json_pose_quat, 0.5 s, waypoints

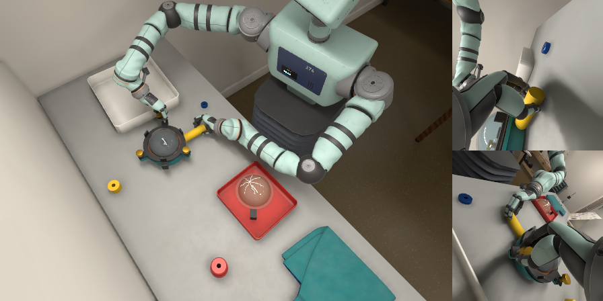R 498 -332 96, -2 1 -100, -11 99 1, 13, tips 13 22 104, 18 46 105, 3 50 105. L 413 -214 23, 37 -40 -84, 19 92 -35, 25, tips 14 -21 104, 18 -59 105, 3 -59 106. Base. Camera 816 268 979, -37 -31 -88, -66 75 1
{"right": {"position": [0.498, -0.332, 0.096], "rotation": [0.010, 0.057, -0.998, -0.003], "gripper": 0.013, "thumb": [0.013, 0.022, 0.104], "index": [0.018, 0.046, 0.105], "middle": [0.003, 0.050, 0.105]}, "left": {"position": [0.413, -0.214, 0.023], "rotation": [0.202, 0.058, 0.958, -0.194], "gripper": 0.025, "thumb": [0.014, -0.021, 0.104], "index": [0.018, -0.059, 0.105], "middle": [0.003, -0.059, 0.106]}, "base": [0.000, 0.000, 0.000]}

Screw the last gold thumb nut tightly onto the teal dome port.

{"right": {"position": [0.496, -0.329, 0.093], "rotation": [-0.028, 0.056, -0.997, 0.046], "gripper": 0.000, "thumb": [0.013, 0.032, 0.102], "index": [0.018, 0.041, 0.104], "middle": [0.004, 0.044, 0.102]}, "left": {"position": [0.412, -0.214, 0.022], "rotation": [0.200, 0.055, 0.959, -0.192], "gripper": 0.010, "thumb": [0.024, -0.071, 0.067], "index": [0.016, -0.020, 0.082], "middle": [0.004, -0.035, 0.095]}}
